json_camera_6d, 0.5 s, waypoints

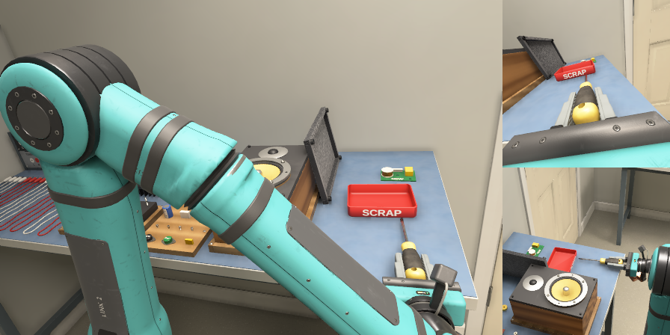R 292 171 618, 27 -39 88, 95 -2 -30, 33. Camera 476, -15 -90 -42
{"arm": {"position": [0.292, 0.171, 0.618], "rotation": [-0.132, -0.921, -0.366, 0.954, -0.017, -0.299], "gripper": 0.033}}

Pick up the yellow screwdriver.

{"arm": {"position": [0.256, 0.090, 0.580], "rotation": [-0.137, -0.949, -0.284, 0.971, -0.071, -0.229], "gripper": 0.023}}
